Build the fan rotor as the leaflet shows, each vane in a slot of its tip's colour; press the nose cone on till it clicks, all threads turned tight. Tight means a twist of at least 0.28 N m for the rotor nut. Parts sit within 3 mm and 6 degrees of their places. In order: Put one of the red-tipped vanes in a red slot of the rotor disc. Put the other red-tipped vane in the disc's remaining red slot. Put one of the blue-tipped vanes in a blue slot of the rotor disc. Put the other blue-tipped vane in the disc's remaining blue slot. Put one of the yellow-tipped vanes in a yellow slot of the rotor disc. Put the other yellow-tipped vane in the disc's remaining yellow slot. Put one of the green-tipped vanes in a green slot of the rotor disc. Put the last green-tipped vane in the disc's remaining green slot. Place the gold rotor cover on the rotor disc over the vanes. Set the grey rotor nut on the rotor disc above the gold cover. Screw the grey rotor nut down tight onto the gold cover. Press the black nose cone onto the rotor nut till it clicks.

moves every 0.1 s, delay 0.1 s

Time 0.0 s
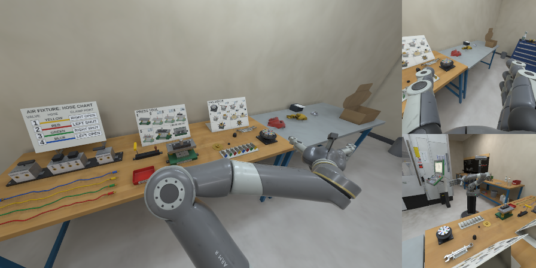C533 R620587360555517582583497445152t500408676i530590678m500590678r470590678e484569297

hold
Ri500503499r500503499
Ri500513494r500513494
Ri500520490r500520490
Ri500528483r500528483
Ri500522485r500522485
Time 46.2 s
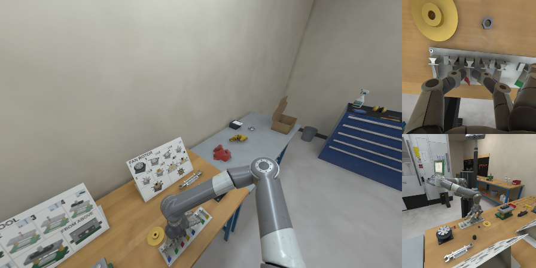C533 R471710326500600500567500575010t500482676i530625657m500515678r470625657e562606341

hold
hold
hold
R500500499t500504500m500496500
Rt500505500m500495500
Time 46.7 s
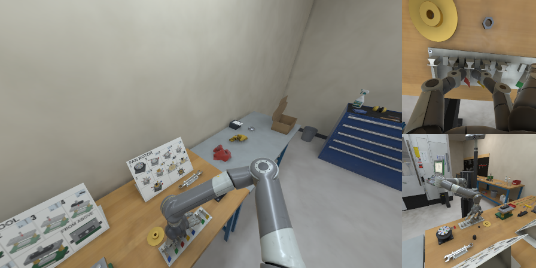C533 R470711326500600500567500575010t500482676i530625657m500515678r470625657e562607341

Rt500505500m500495500
Rt500505500m500495500
Rt500505500m500495500
R500499500t500503498i500499501m500494497r500499501
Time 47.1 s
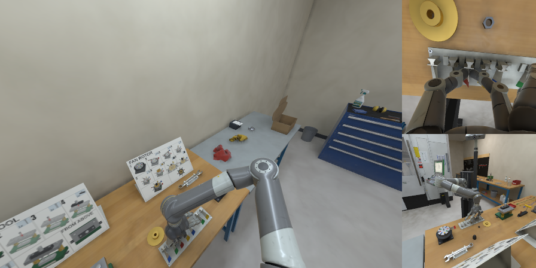C533 R470711325500600500567500575001t500487676i530625657m500511679r470625657e562607341

R500497500t500509495i500494505m500484492r500494505
R500491500t500515492i500493506m500476486r500493506
R501483501t500516492i500492506m500476487r500492506
R506473507500499500500i500492506m500476487r500492506e511483493
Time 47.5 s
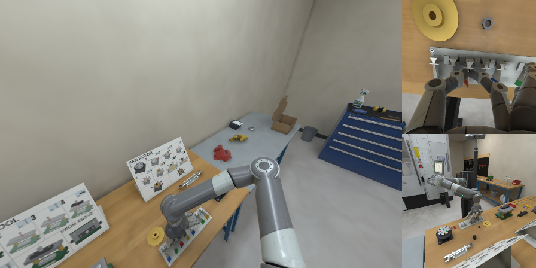C533 R471708325500600500567500575000t500488675i530619661m500509677r470619661e562605341

R512467515500497500500i500492506r500492506e520484491
R520471526500492500500i500492505r500492505e529492490
R527480534500486500500i500492505r500492505e534502490
R530487537499482500500i500492505r500492505e534510491
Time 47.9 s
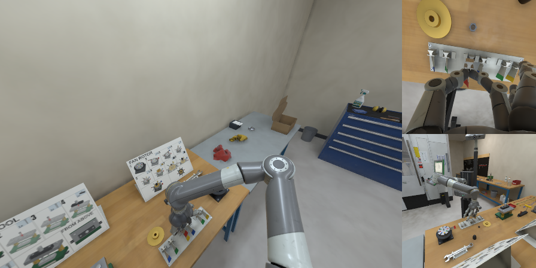C533 R477695334499600500560500580000t500489675i530609668m500509677r470609668e571599337

R530489538500479499500i500492505r500492505e531515492
R530491538500478499500i500492505r500492505e528517492
R530492538500479500500i500493504r500492504e525517492
R530492539500479500500e523516492
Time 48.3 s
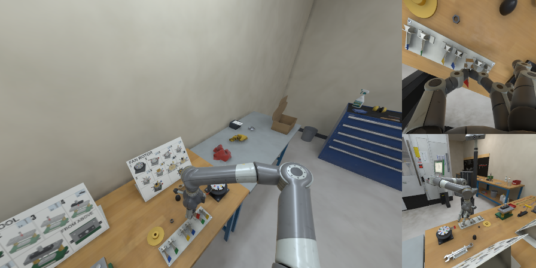C533 R491690351499600499531501595000t500489675i530600674m500509677r470600674e586605333

R531492539500478499500e519516493
R530492538501478499500r500498501e515516494
R529492538501478500500e512515495
R530492538500478500500e510516496
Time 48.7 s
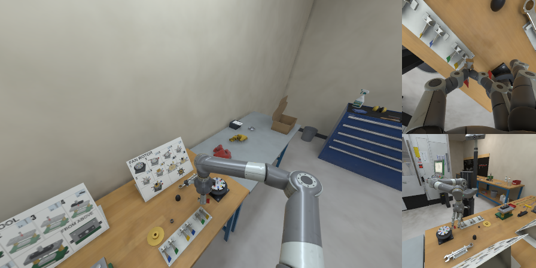C533 R504687368499600499497501600000t500489675i530597676m500509677r470596676e595613330

R530492538500479499500e506515498
R530492538500478499500e502514500
R530492538501478499500e500513501
R530492537501478500500e500513501
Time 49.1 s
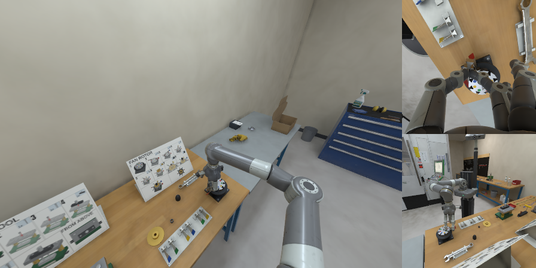C533 R518683385499600498464502593000t500489675i530597676m500509677r470595676e598620329

R529492537501478500500e495511504
R529493538501479499500e492512506
R529496538501480499500
R528504536501483499500
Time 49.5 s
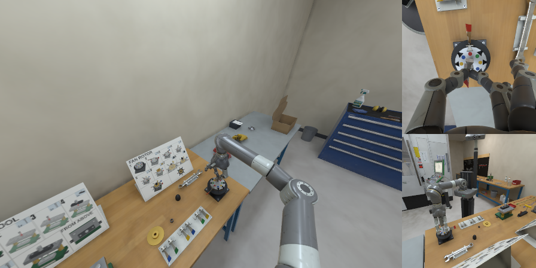C533 R531680402499600498435501576000t500489675i530597676m500509677r470595676e596627330

R524516530501488499500
R514521519501493499500
R506522508e496520501
R501516502
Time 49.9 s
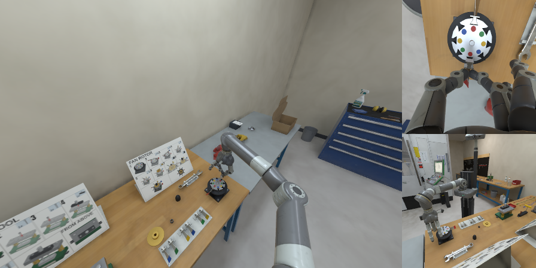C533 R540687413500600497424502565000t500489675i530597676m500509677r470595676e592633332

R499508501
R499502500501500500500
hold
hold
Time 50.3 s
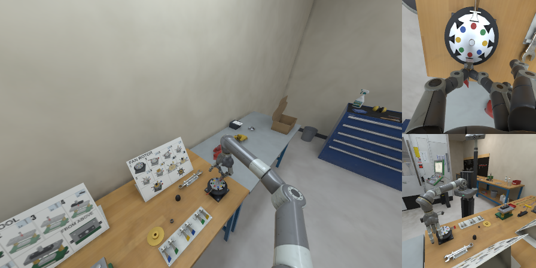C533 R540690414500600498424501565000t500489675i530597676m500509677r470595676e591637332

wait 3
R499500500
hold
hold
R500499500
hold
R500500500
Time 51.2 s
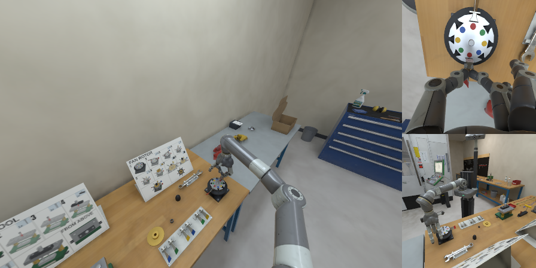C533 R539690414500600498424501565000t500489675i530597676m500509677r470595676e591637332

R501501500501499501500
R502502500501498502500
R502503500
R501504500
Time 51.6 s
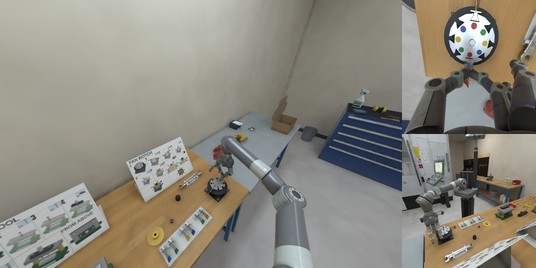C533 R540691414498600499423499563000t500489675i530597676m500509677r470595676e592638332

R500504500
R500505500
R500505499
R500505499
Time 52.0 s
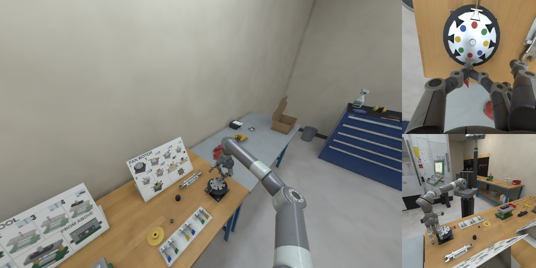C533 R540693414498600499423499564000t500489675i530597676m500509677r470595676e592640331

R500505500
R500505500
R500505500
R500506500
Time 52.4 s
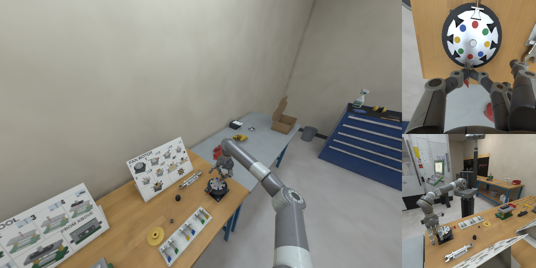C533 R540695414499600499423499563000t500489675i530597676m500509677r470595676e592641331

R500506500
R500505500
hold
hold
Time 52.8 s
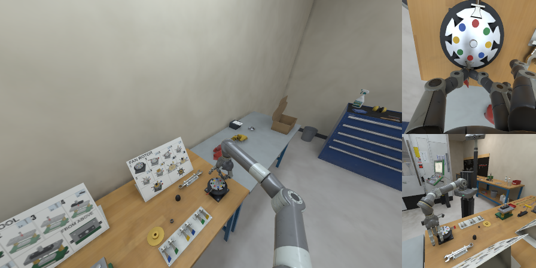C533 R540698414498600499423499564000t500489675i530597676m500509677r470595676e592643331

hold
Rt500508497m500488495
Rt500500501m500499500
Rt500498500m500501500
Rt500497500m500502500
Rt500497499m500503499
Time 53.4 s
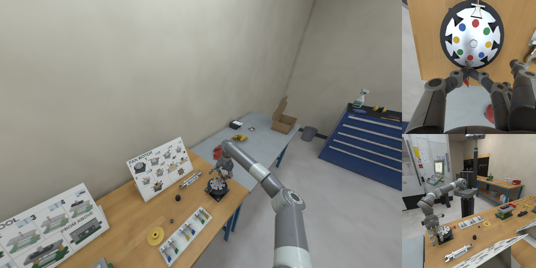C533 R540697414498600499423499564001t500487676i530597676m500511678r470595676e592643331

hold
Ri500502499m500503500r500502499
Rt500498500i500514492r500515492
R500497500i500520487r500522487
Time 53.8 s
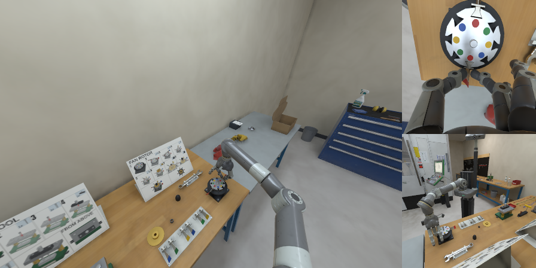C533 R540698414498600499423499564006t500484675i530598675m500514677r470596676e592643331

R500490500t500498501i500520487r500522486
R498480496i500514490m500501501r500514490e502491500
R493470490500502500500i500509493m500501500r500509493
R485470481500508500500i500505496m500501500r500505495
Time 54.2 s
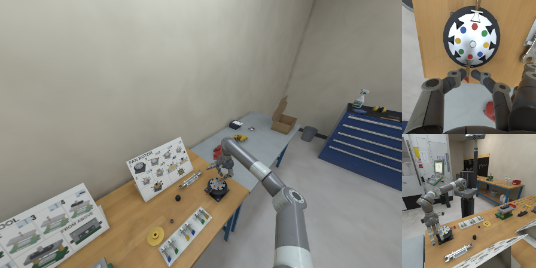C533 R539692412498600500423499564009t500482676i530621660m500515678r470620661e593640331

R477481470500516500500
R471493462500522500500r500504496e512480494
R470501459499526500500i500502498r500505496e509484495
R469505459499527500500e506484496
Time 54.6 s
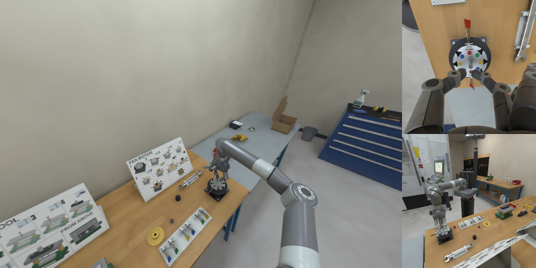C533 R528684399499600501443498582010t500482676i530623659m500515678r470620661e598630329

R469507460499527500500e504482497
R469507460498527501500r500501499e499481500
R469507460498527501500i500503497e497481501
R469507459499527501500e495482502
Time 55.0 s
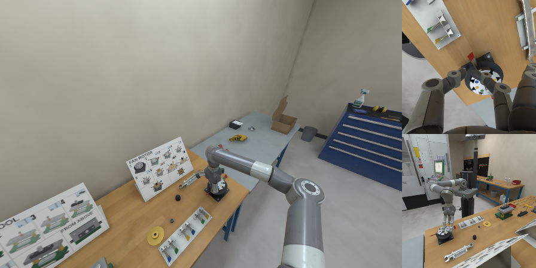C533 R515687381500600501481499598010t500482676i530623659m500515678r470625657e599622328

R469508459499527500500e491481504
R470507460499527500500e488480505
R470507461499527501500e484480506
R470507460499527501500e481481507
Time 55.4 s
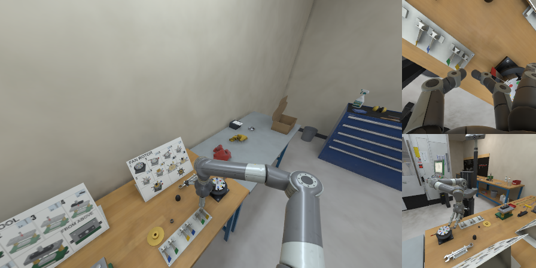C533 R502690363500600501523499597010t500482676i530622659m500515678r470624657e595613329

R470507460499527501500e477481508
R470511462500525501500e477483508
R473516465500520500500e475490510
R479519472499513500500e479500510
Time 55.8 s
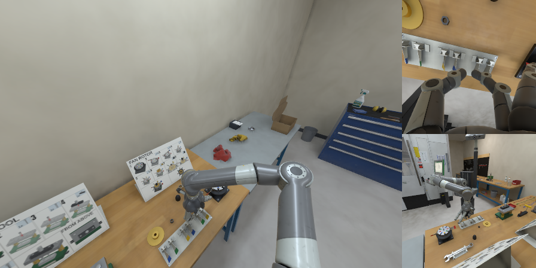C533 R488695346500600501559499581010t500482676i530622659m500515678r470624657e585604333

R487522484499507501500e489508507
R495519493e494513505
R499511498
R500505500
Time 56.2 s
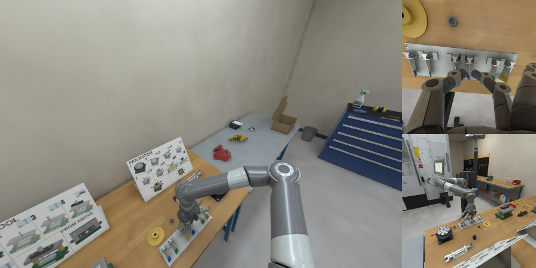C533 R484704339500600500567500575010t500482676i530622659m500515678r470624657e578606336

hold
hold
hold
R501504500
R501509500
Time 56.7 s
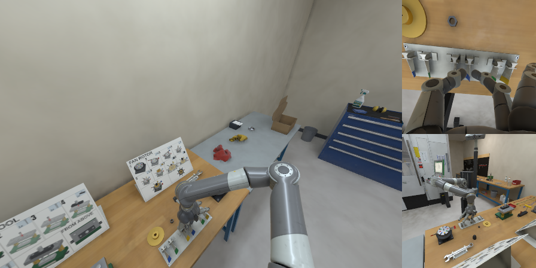C533 R484705339500600500566500575010t500482676i530622659m500515678r470624657e578608337

R500513500
R500514500
R500510500
R500504499
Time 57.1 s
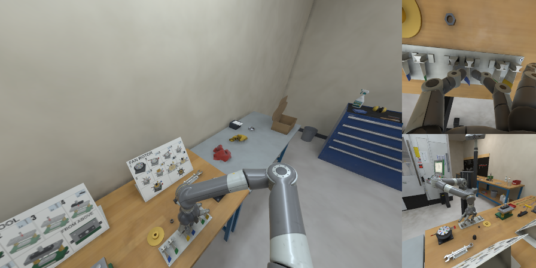C533 R484709339500600500566500575010t500482676i530622659m500515678r470624657e578611337

hold
R500500500
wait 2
Rt500504500i500502498m500496500
Rt500505500m500495500
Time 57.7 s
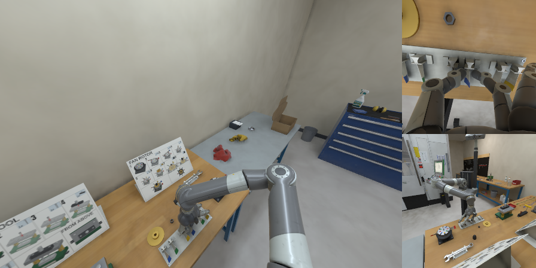C533 R484711339500600500566500575010t500482676i530622659m500515678r470624657e578611338

Rt500505500
Rt500505500i500503497m500495500
Rt500503500m500498500
R500499500t500506497i500502498m500491496r500498502
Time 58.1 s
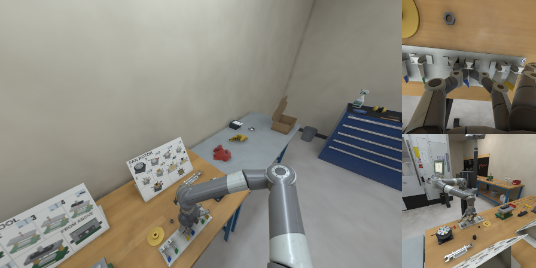C533 R484711339500600500566500575001t500487676i530621660m500511679r470624657e578611338

R501497500t500512494i500498501m500481490r500494505e502499499
R501491500t500516491i500495504m500475486r500493506e503495498
R501483501t500515492i500493505m500476487r500492506e503490497
R506473506500502500500t500515493i500495504m500475488r500492506e508483493
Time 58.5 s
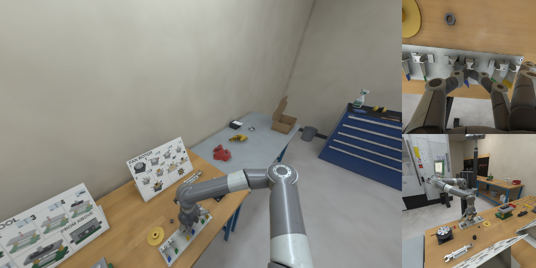C533 R484708339500600500566500575000t500489675i530614666m500509677r470619662e578610337

R514467513500505500500i500497502r500492506e516477488
R524470523500511500500i500499500r500492505e522480485
R531478531500516500500r500492505e525484483
R535486534500518500500i500501499m500476487r500492505e524488483
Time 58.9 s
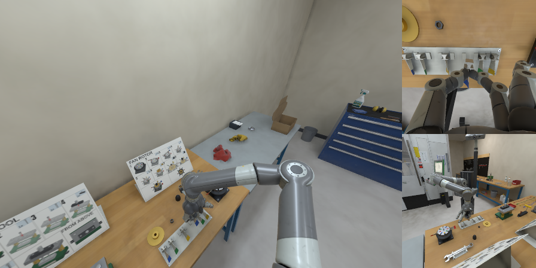C533 R492695347499600501575500566000t500489675i530606672m500509678r470609669e585602333

R536489535500519500500r500492505e522491484
R536490534500520500500e519492485
R536491534500520500500e516492486
R536491535500519500500e514494488
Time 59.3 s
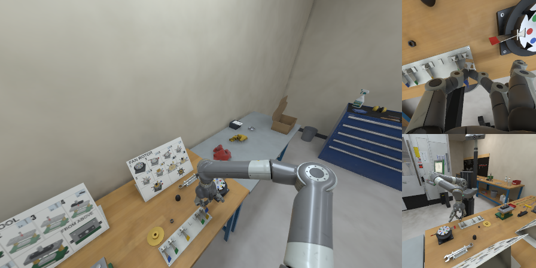C533 R507690362499600501591501541000t500489675i530603673m500509677r470601674e595597325

R535491535500518500500e511494490
R535493534500517500500e509495491
R532496531501515500500e507497493
R524503523501510500500e505504498
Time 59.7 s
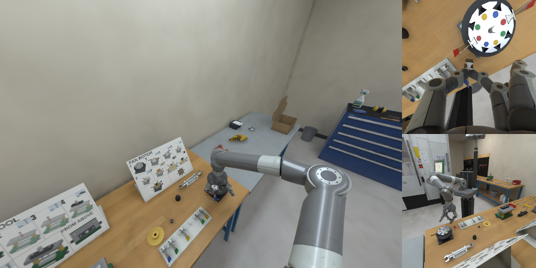C533 R523687378498600500599501514000t500489675i530603673m500509677r470600675e601595320

R515509515
R508510507500501499500
R502506502
R499502500
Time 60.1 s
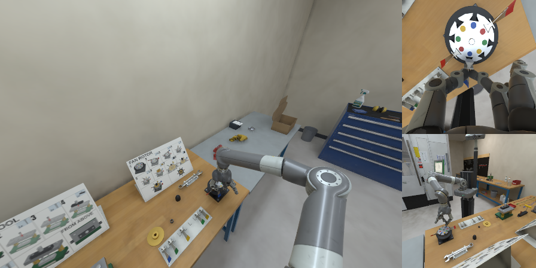C533 R529690383499600500600501508000t500489675i530603673m500509677r470600675e602598320

R499501499501500500500
R500500499
hold
hold
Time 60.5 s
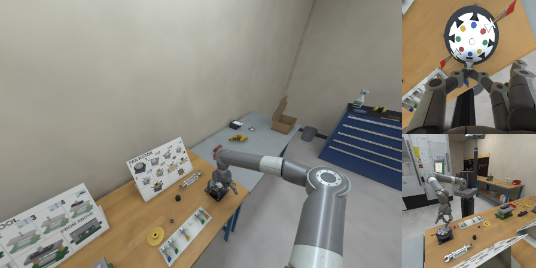C533 R529690383499600501600501508000t500489675i530603673m500509677r470600675e602598320

hold
R500501501500500499500
R500502501500499497500
R500502501
R499503500500500499500
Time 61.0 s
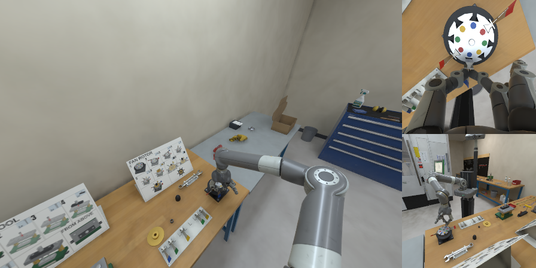C533 R529691384501600501600499508000t500489675i530603673m500509677r470600675e601597321

R500504500
R500505500
R500505500
R500505500
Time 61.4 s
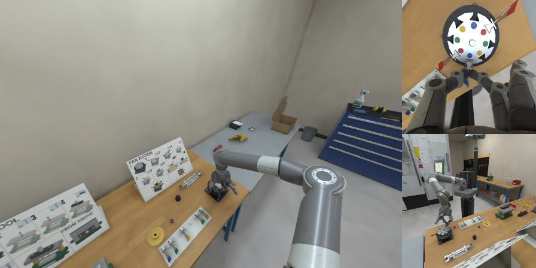C533 R529693384502600501600498508000t500489675i530603673m500509677r470600675e601598321

R500505500
R500505500
R500505500
R500505500
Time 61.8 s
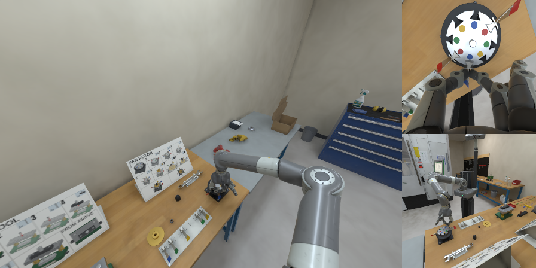C533 R529695384502600501600498509000t500489675i530603673m500509677r470600675e601599322

R500505500e501506501
R500505500e502507501
R501504500
hold
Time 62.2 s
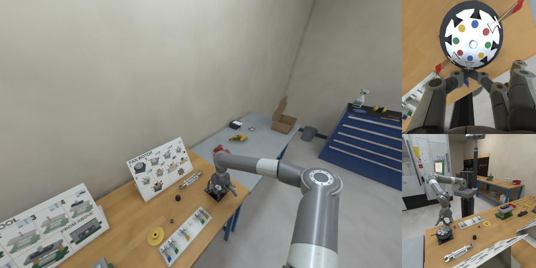C533 R529698384502600501600498509000t500489675i530603673m500509677r470600675e601601322

hold
R500500500
hold
Rt500508496i500503498m500487494
Rt500499500i500501500m500499500
Rt500498500m500501500
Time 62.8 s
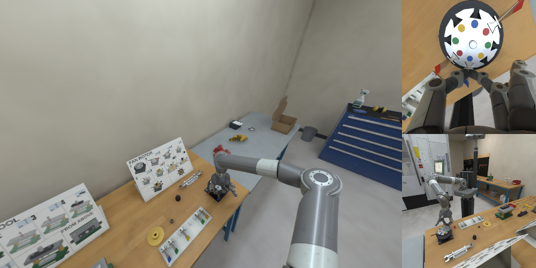C533 R529698384502600501600498509000t500488675i530603674m500509677r470600675e601602323

Rt500498500m500503500
Rt500497500m500504500
Rt500497500r500502499
Ri500502499m500503500r500503498
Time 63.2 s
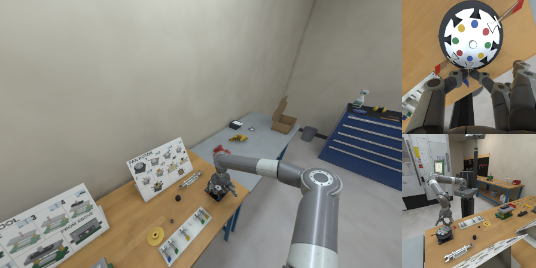C533 R529698384502600501600498508004t500485676i530603673m500512678r470600675e601602323

Ri500510493r500512493
R500497500t500499500i500515489r500514491
R500491500t500499500m500501500r500513491
R498481497i500509493r500507495
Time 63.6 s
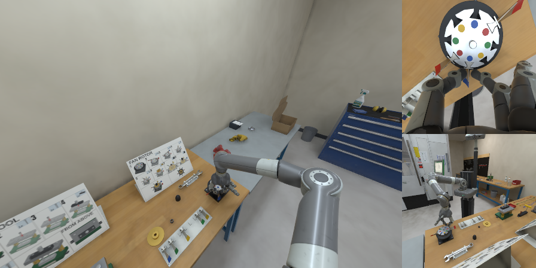C533 R529697384502600501600498508008t500483676i530611668m500515678r470612667e601601322

R494471493500499500500r500507494
R485471485500497500500i500511491r500506495e495480495
R474481474500494500500r500507494e493486498
R467492468499491500500r500507494e490491503
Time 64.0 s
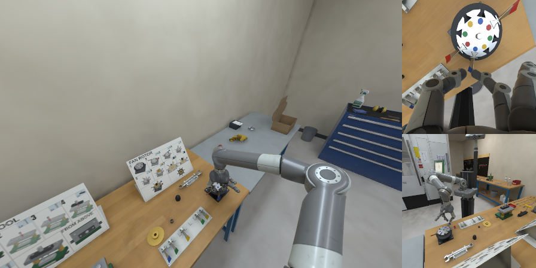C533 R524686379502600502599498512009t500483676i530618663m500515678r470618662e600593320

R465500466499489500500e490496506
R465506466499489500500e488500509
R466508465499489500500e487502510
R466508465499488501500
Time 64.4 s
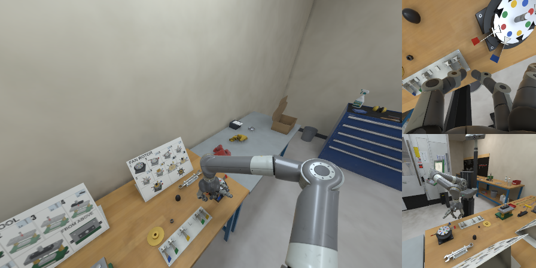C533 R509686364502600501596498527009t500483676i530624658m500515678r470624657e595591322

R465508465499488501500
R465508466500488501500e479502513
R466508466500488500500e478505514
R466508465499489500500e475506515
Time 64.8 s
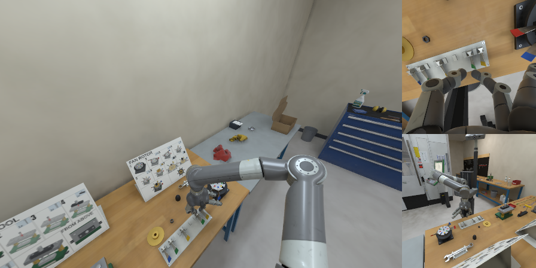C533 R494690348501600502589498545009t500483676i530624658m500515678r470624657e587591328

R466507466499489501500e472505514
R466508466499489501500e470506514
R466508466500488501500e467508514
R466508466500488501500e464506512
